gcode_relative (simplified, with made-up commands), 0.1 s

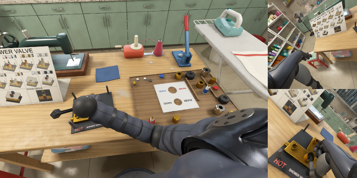R 489 -15 52, 0 0 -100, 98 -22 0, 22, tips 16 21 107, 17 73 108, 7 43 74, -10 40 66, -21 39 59. L 291 466 314, 0 0 -100, -98 -18 0, 96, tips 15 12 123, 21 -106 124, 4 -106 125, -13 -107 122, -28 -104 102. Base. Head -30 50. Camera 117 -38 594, 56 -32 -77, -50 -87 0

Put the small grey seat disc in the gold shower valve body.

T1 G91 G1 X-0.5 Y-0.8 Z3.8 A0.0 B0.0 C-3.0 S21.0
T1 M100 (thumb) 0.2 1.5 -1.0
T1 M100 (index) 0.2 -1.7 -0.9
